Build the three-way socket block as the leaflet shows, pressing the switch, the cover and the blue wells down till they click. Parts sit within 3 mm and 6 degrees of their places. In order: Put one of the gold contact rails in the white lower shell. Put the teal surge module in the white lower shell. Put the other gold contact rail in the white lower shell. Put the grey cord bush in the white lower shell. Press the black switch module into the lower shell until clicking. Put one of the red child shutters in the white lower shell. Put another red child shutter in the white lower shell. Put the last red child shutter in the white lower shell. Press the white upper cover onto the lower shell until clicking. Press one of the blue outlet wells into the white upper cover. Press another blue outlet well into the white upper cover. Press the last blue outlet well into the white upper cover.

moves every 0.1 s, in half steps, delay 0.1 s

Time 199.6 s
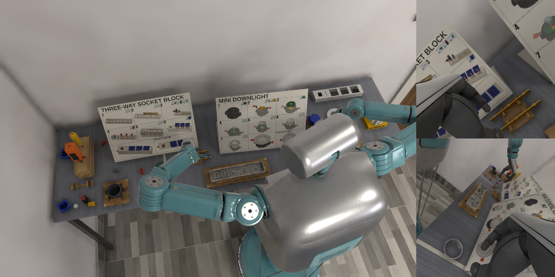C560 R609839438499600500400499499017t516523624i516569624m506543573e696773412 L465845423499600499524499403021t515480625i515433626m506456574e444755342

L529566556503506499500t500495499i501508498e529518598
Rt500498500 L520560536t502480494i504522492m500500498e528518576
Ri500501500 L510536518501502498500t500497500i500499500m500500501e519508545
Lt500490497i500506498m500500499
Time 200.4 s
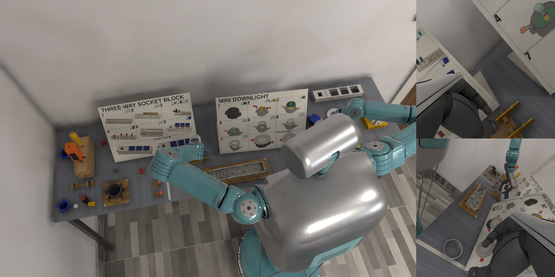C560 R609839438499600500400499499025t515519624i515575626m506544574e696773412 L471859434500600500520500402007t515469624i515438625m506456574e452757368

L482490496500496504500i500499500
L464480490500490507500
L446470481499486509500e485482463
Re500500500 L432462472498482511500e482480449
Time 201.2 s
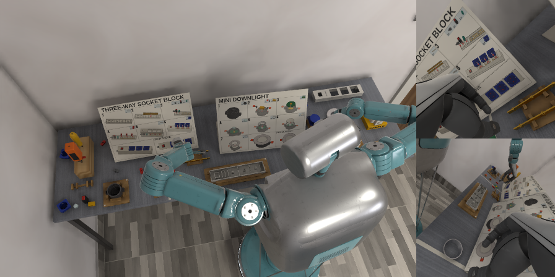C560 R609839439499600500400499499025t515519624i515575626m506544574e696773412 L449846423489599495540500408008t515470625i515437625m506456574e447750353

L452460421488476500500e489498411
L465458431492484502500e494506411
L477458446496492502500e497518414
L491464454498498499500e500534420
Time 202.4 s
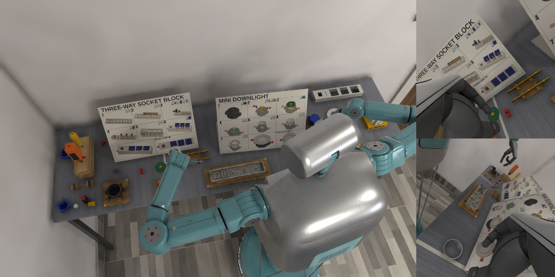C560 R609839438499600500400499499025t515519624i515575626m506544574e696773412 L455826402499600492533493406008t515470625i515437625m506456574e446775312

L562476522508530495500e506556520
L556476520507528497500e504546524
L548478518507526500500e504538524
L540482515506522499500e504532524
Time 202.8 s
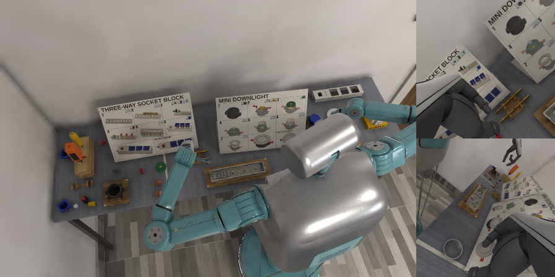C560 R609839438500600500400500499025t515519624i515575626m506544574e696773412 L468821406500600497512497401008t515470625i515437625m506456574e447787316

L530486512504516500500e503520518
L517492506503510499500e503510511
L508496503
L502498501500500500500
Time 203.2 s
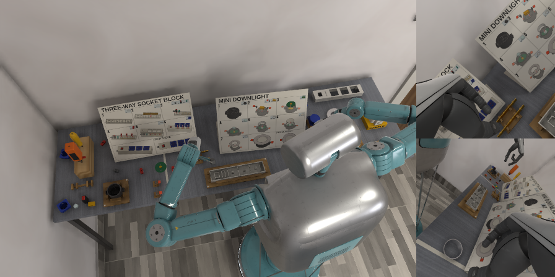C560 R609839438499600500400499499025t515519624i515575626m506544574e696773412 L473819408500600500501500400008t515470625i515437625m506456574e448792320

L500500500
hold
hold
L498514511
L494536529500496500500
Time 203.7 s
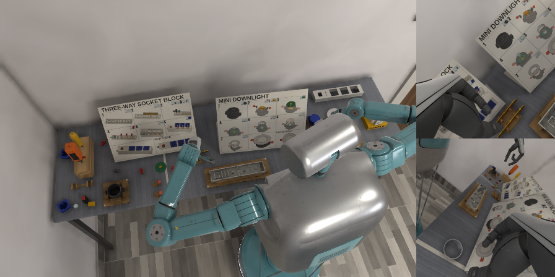C560 R609839438499600500400499499025t515519624i515575626m506544574e696773412 L474819408500600500501500400008t515470625i515437625m506456574e448792320

L490556546500492500500
L489572556500490500500
L488580561502490501500
L488582561502490501500
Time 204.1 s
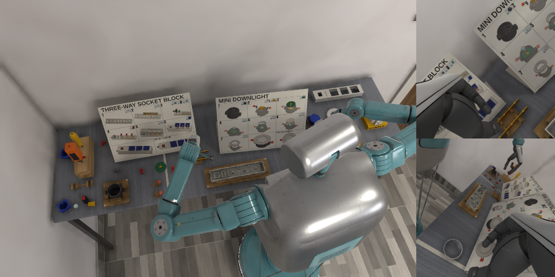C560 R609839438500600500400500499025t515519624i515575626m506544574e696773412 L472830417500600499506499400008t515470625i515437625m506456574e451802327

L488584558502490501500
L488586554502490501500
L490582543502492501500
L494572529502492501500
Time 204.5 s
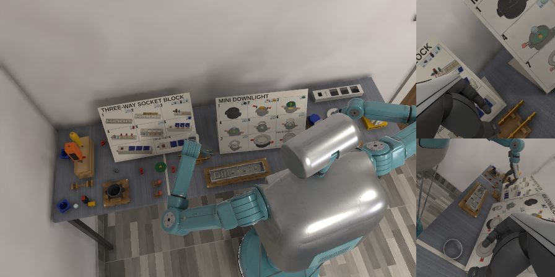C560 R609839438500600500400500499025t515519624i515575626m506544574e696773412 L469848430500600500513500401008t515470625i515437625m506456574e458813336

L497548517
L499522506
hold
hold
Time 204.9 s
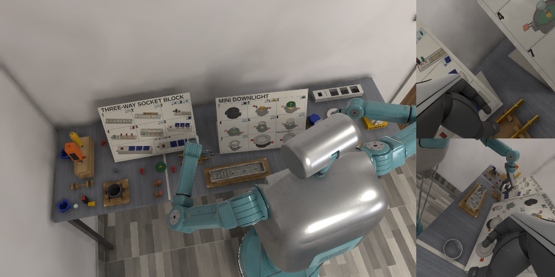C560 R609839438499600500400499499025t515519624i515575626m506544574e696773412 L469859434500600500517500401008t515470625i515437625m506456574e462818339

L499502502
L498518511
L497536520
L497546520
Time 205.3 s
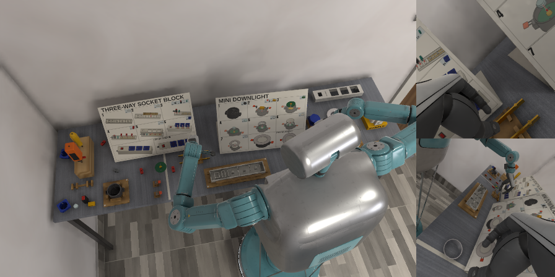C560 R609839438499600500400499499025t515519624i515575626m506544574e696773412 L469859435500600500517500401008t515470625i515437625m506456574e463818339

L497544512
L499536506
L499528502
L500516500
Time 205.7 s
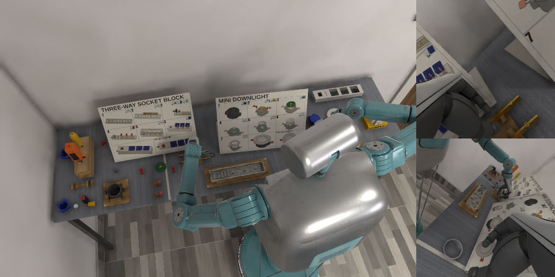C560 R609839438500600500400500499025t515519624i515575626m506544574e696773412 L468869438500600500517500401008t515470625i515437625m506456574e466821342

hold
hold
L500500500
Lt500496500i500502500
Lt500494500i500504500
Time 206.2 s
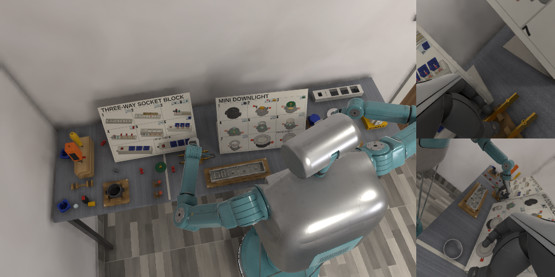C560 R609839438499600500400499499025t515519624i515575626m506544574e696773412 L468872438500600500517500401008t515470625i515437625m506456574e466822342

Lt500494500i500504500
Lt500494500i501504500
Lt500495500i501504500
Lt500495499i501504500
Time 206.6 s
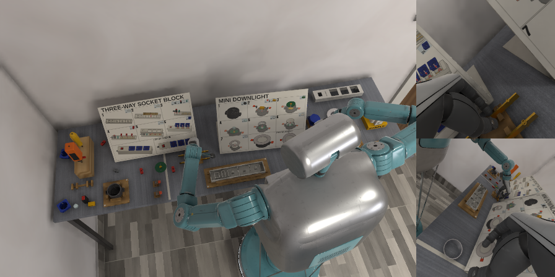C560 R609839438499600500400499499025t515519624i515575626m506544574e696773412 L468872438500600500517500401000t515463625i516442625m506456574e466822342

Lt500495499i500504500
Lt500496500i500504500
Lt500498499i500502499
Lt500494498i501506498m500500498
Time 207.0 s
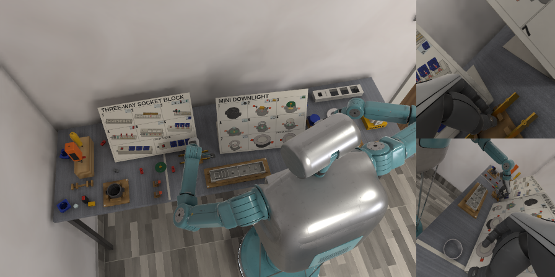C560 R609839438499600500400499499025t515519624i515575626m506544574e696773412 L468871438500600500517500401000t515459625i516445626m506456574e466822342

Lt501489496i502510496m500500497
Lt501488496i502511496m500500497
Li502511496m500500497
Lm500500497
Lm500500497
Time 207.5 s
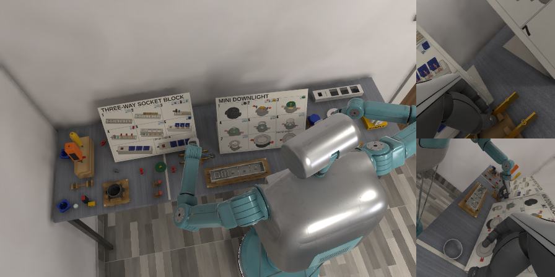C560 R609839438499600500400499499025t515519624i515575626m506544574e696773412 L468872438500600500517500401000t515458624i517446625m506456571e466822342

Lm500500497
hold
L500494500m500500497
L502464501
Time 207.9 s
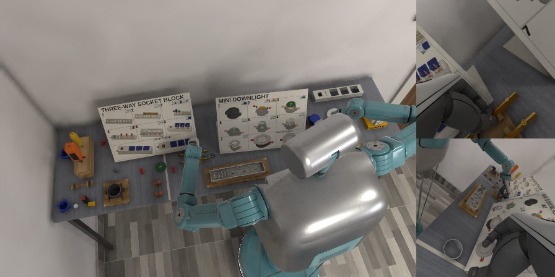C560 R609839438499600500400499499025t515519624i515575626m506544574e696773412 L468871438500600500517500401000t515458624i517446625m506456567e466822342

L507432500500504500500m500500497
L535416500500508500500
L564416500498512499500
L593438499498514499500m500499499
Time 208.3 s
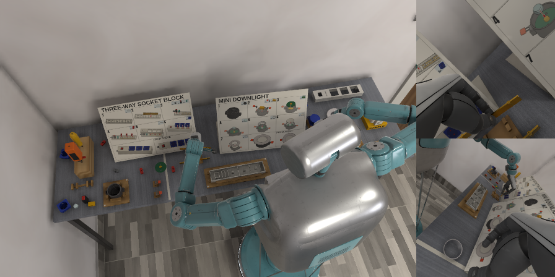C560 R609839438500600500400500499025t515519624i515575626m506544574e696773412 L473857438500600501513501401000t515458624i517446625m506456564e464819342

L609460499500514500500
L616478499500514500500
L619488498500514500500
L620496499498514499500
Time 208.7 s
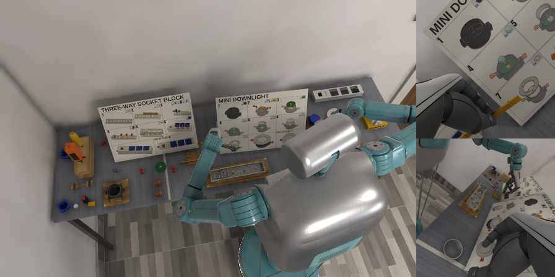C560 R609839438500600500400500499025t515519624i515575626m506544574e696773412 L496849437500600500502500400000t515458624i517446625m506455563e467821348

L620498499498514499500
L620500499500514500500
L620500499501514498500
L620500499501514498500
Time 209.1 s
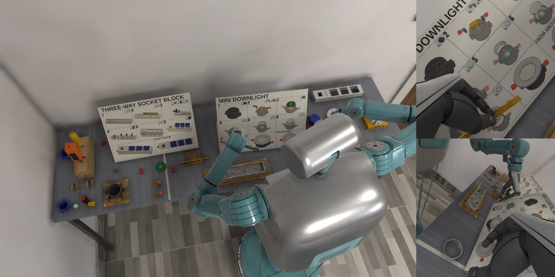C560 R609839438500600500400500499025t515519624i515575626m506544574e696773412 L523849437500600500492500400000t515458624i517446625m506455563e478827357

L619500498500514500500
L619502498500514500500
L616504499498514499500e566506541
L600506498498512499500t502489496e559502534
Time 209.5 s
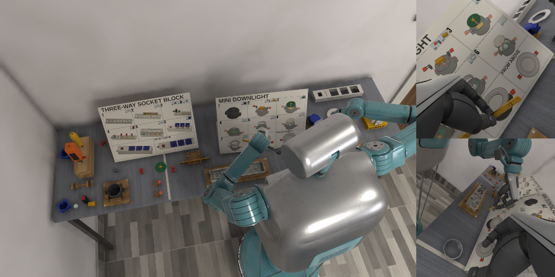C560 R609839438500600500400500499025t515519624i515575626m506544574e696773412 L549849436500600500482500402000t515458624i517446625m506455563e493831365

L579508497501510498500e547502522
L546506498
hold
hold
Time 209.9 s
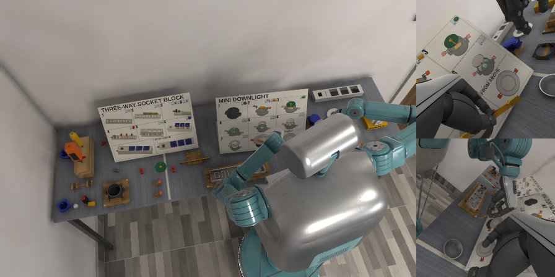C560 R609839438499600500400499499025t515519624i515575626m506544574e696773412 L563850435500600500476500403000t515458624i517446625m506455563e503831371

hold
hold
B500500501
B499499508
B498496520
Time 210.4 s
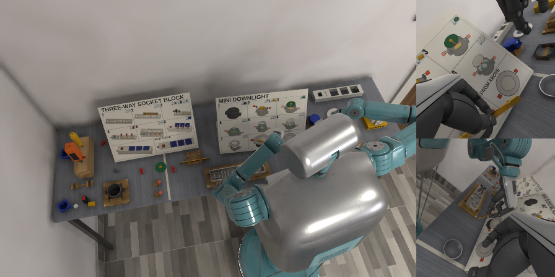C560 R609839438499600500400499499025t515519624i515575626m506544574e696773412 L563850435501600500476500403000t515458624i517446625m506455563e503831370

L500500500499500502500 B497493534
B497491547
B496489557
B495488565
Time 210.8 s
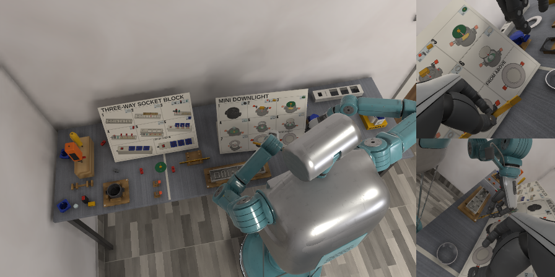C560 R602839441499600500401499489025t515519624i515575626m506544574e691773424 L556850433500600500486500401000t515458624i517446625m506455563e504831363

B495487569
B495486570
Lt503489496 B495487569
B496488564
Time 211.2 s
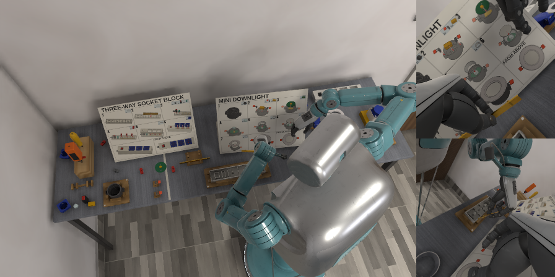C560 R586839443500600500405500468025t515519624i515575626m506544574e677773445 L543850426500600500507500400000t515458624i517446625m506455563e507831347

B496489556
B496491546
B497494533
B499497519
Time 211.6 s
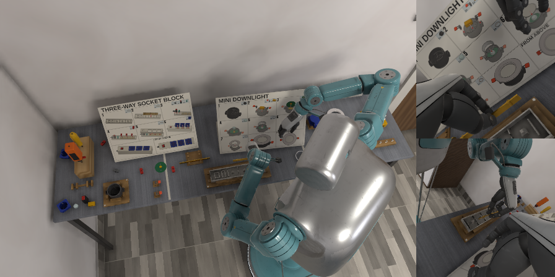C560 R573839443500600500412500452025t515519624i515575626m506544574e662773461 L533850419500600500525500403000t516458624i517446625m506455563e512831334

B500499507
hold
hold
hold
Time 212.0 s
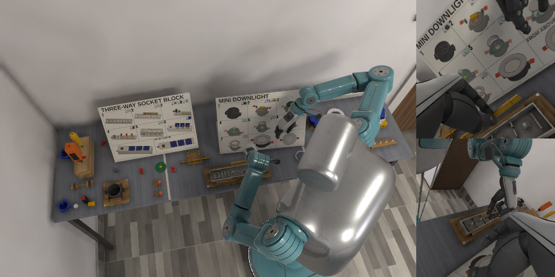C560 R570839443500600500414500449025t515519624i515575626m506544574e659773464 L531851417500600500528500404000t516458624i517446625m506455563e513831331

hold
R535496511 L495526498499502503500
R573492522 L491554496500504504500
R601492528 L489564492501504506500
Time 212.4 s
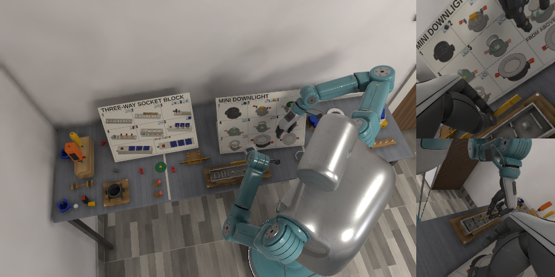C560 R573838444500600500414500449025t515519624i515575626m506544574e661771462 L531853417499600499527500404000t516458624i517446625m506455563e513831331

R613496533 L489560492501504506500
R616500538500502500500 L493538495
R614502543502506499500e558452426
R610502552506512499500
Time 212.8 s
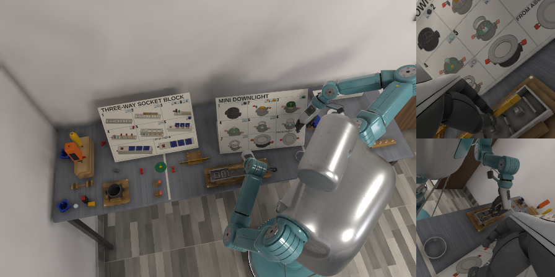C560 R596837450499600500414499450025t515519624i515575626m506544574e677756448 L529864416496600500525501403000t516458624i517446625m506455563e513833325

R600502564508520498500
R578504586508524498500 L500500500498500501500
R550508602511526499500
R521508616511526499500 L499500503
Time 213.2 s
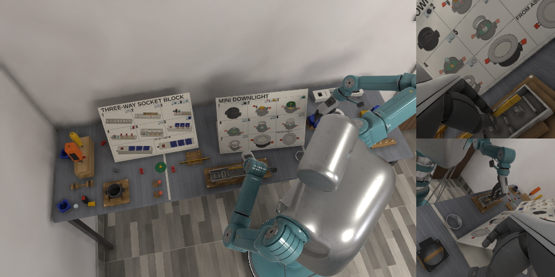C560 R616838462500600504408501460025t515519624i515575626m506544574e684752436 L529864415496600500525501403000t516458624i517446625m506455563e513834325

R499504621511526499500
R484502622512526501500
R476502621510526502500
R471504620510526502500
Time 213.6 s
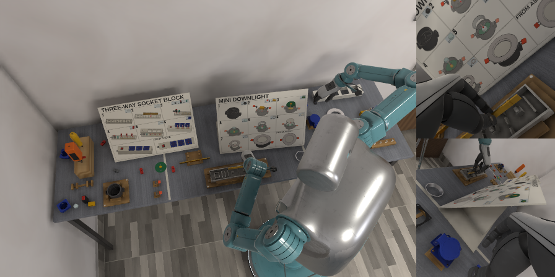C560 R620839490501599512402504481025t515519624i515575626m506544574e681757443 L529864416495600499525500403000t516458624i517446625m506455563e513833325

R468514615513526502500
R471542602513526502500
R473568585511526503500
R482582555511522503500
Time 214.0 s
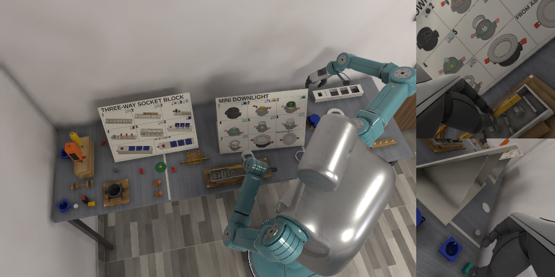C560 R615841512502598518400503498025t515519624i515575626m506544574e672764455 L529864416495600499525500403000t516458624i517446625m506455563e513833325

R491578525511518503500
R497548506
hold
R497502499
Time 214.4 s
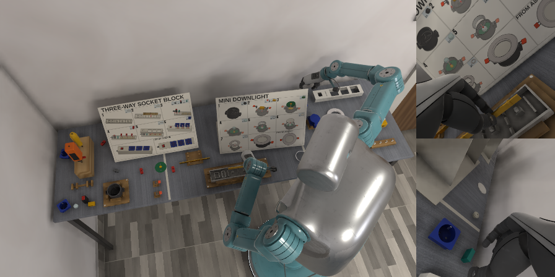C560 R613857523503597524401500513025t515519624i515575626m506544574e665771460 L529864416495600499525500403000t516458624i517446625m506455563e513833325

hold
hold
hold
L500504500501496497500
L501508502502492495500
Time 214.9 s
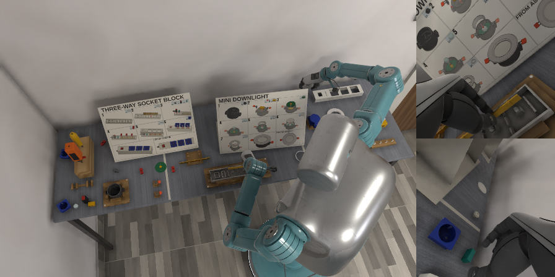C560 R612858523503597524401500513025t515519624i515575626m506544574e665771460 L529864416495600499525500403000t516458624i517446625m506455563e513833325

L501510502501494497500
L502510499
L502512499
L500512500
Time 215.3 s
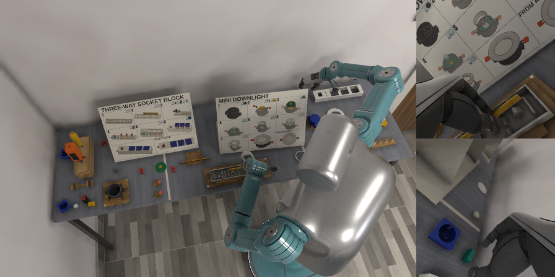C560 R612858523503597524401500513025t515519624i515575626m506544574e665771460 L529866416497600500529500404000t516458624i517446625m506455563e514834325

L497508499
L496502500
L496500500
hold
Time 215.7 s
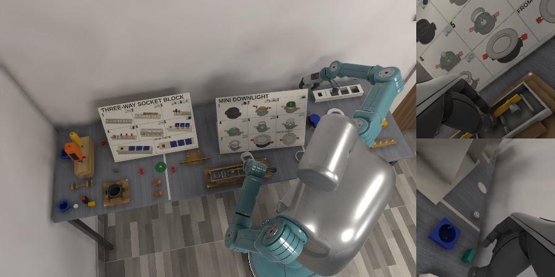C560 R612858523503597524401500513025t515519624i515575626m506544574e665771460 L529868416497600499529500404000t516458624i517446625m506455563e515834324

hold
hold
L502498499t501494498i500506498
L501500497t500501500i500501500
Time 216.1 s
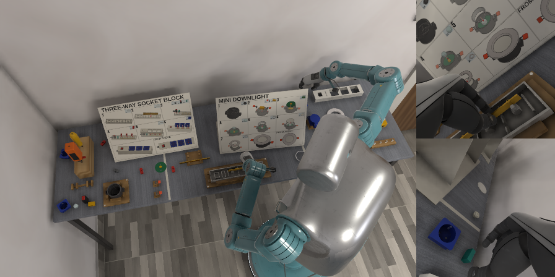C560 R612858523503597524401500513025t515519624i515575626m506544574e665771460 L528868416497600500529500404000t516458624i517446625m506455563e514834324

L501500497i500499500
Lt500501500i500498500
Lt500501500i500498500
Lt501502500i500497500
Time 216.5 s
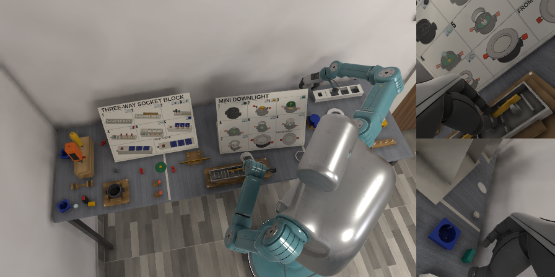C560 R612858523503597524401500513025t515519624i515575626m506544574e665771460 L529868415497600500529500404000t515460624i517444626m506455563e514835324

hold
hold
Lt500501500
L500494500
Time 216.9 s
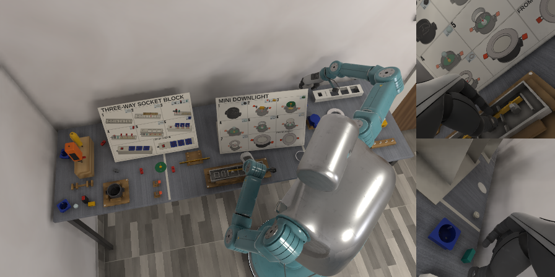C560 R612858523503597524401500513025t515519624i515575626m506544574e665771460 L529868415497600500529500404000t516462624i517442625m506455563e514835324

L500468500
L495438503t500501500m500500501
L471426504500502500500t499502500i499501500m500502504e467476520
L441432509499504498500m500501504
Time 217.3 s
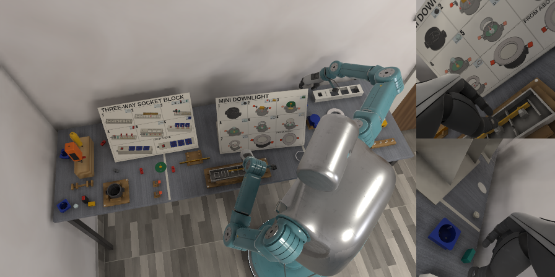C560 R612858523503597524401500513025t515519624i515575626m506544574e665771460 L528859416497600500528501404000t516463624i517441626m506455564e513833326

L414454512499506498500i499501500m500501507
L397474514499508498500m500500505
L388488515502508499500m500499504
L386496516502508499500m500500502
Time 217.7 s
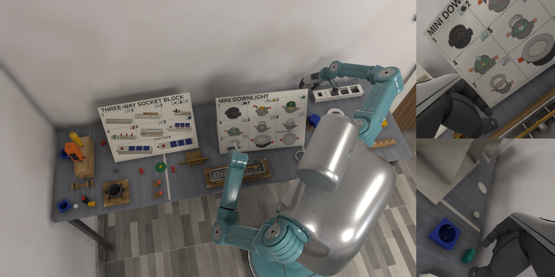C560 R612858523503597524401500513025t515519624i515575626m506544574e665771460 L508850419499600499524500403000t515464625i516442626m506457571e503826328

L387500517500506500500m500500502
L389504516500506500500m500500502
L390512516502508499500m500500502
L397522514502508499500
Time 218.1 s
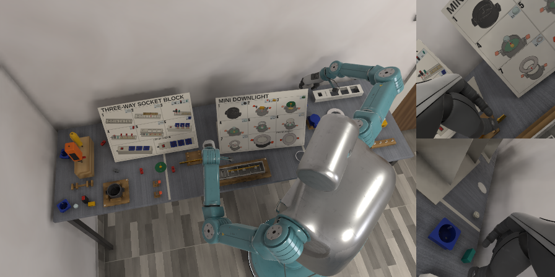C560 R612858523503597524401500513025t515519624i515575626m506544574e665771460 L484851423499600499518500402000t515464625i516442626m506456573e494819329

L418534512502506499500
L446542509500504500500
L472530503
hold
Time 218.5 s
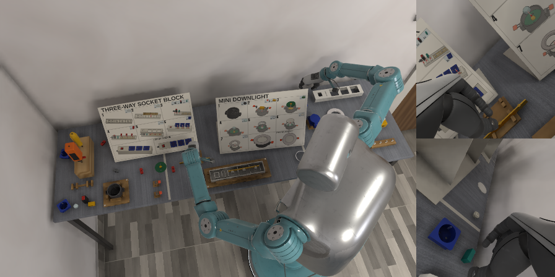C560 R612858523503597524401500513025t515519624i515575626m506544574e665771460 L468858425500600500514500401000t515464625i516442626m506456574e491814333

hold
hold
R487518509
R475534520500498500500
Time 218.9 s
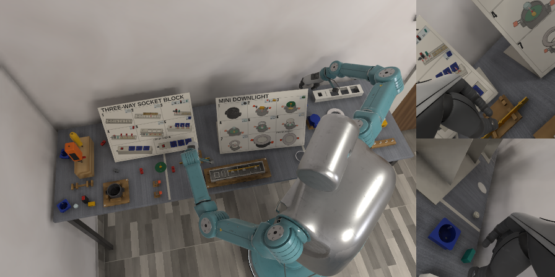C560 R612858523503597524401500513025t515519624i515575626m506544574e665771460 L468858425500600500514500401000t515464625i516442626m506456574e492814333

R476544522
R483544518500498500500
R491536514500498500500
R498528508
